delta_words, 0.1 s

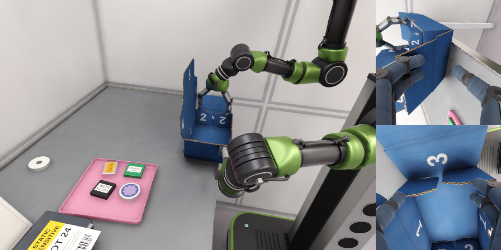R 132 424 812, -1 100 0, 96 2 -29, 93, tips 0 -57 145, 12 55 145, -12 53 147. L 128 423 477, 1 45 89, -8 89 -45, 39, tips 0 28 145, 12 -28 146, -12 -27 147. Base. Camera 512, 3 53 85, 100 -6 0

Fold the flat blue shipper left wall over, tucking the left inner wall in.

R right 3 down 11 tipright 1 close 3t500503500i500498501m500500500 L left 4 up 24 away 53 tipaway 1 open 7t500505500i500494501m500495500 B500500500
